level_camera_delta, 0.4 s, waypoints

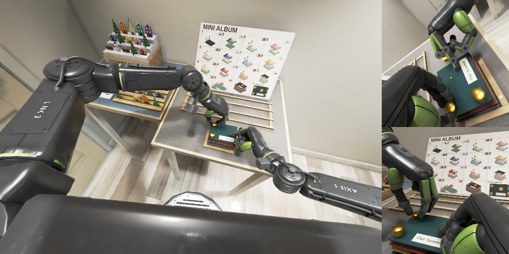R 163 483 274, -61 66 44, 25 -37 90, 0, tips 21 44 80, 17 51 125, 6 44 74, -10 40 66, -22 39 60. L 98 472 334, -1 100 0, -99 -1 14, 13, tips 16 -32 123, 24 -61 125, 6 -60 124, -10 -42 57, -22 -41 52. Base. Head 5 57. Camera 546, 0 83 55, 100 0 0

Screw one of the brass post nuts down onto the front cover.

R501502501499500500500t500500500i498505500m500500500r500500500l500500500 L501501501500586500487t499492498i499506499m500503499r500499499l500499499 B500500500
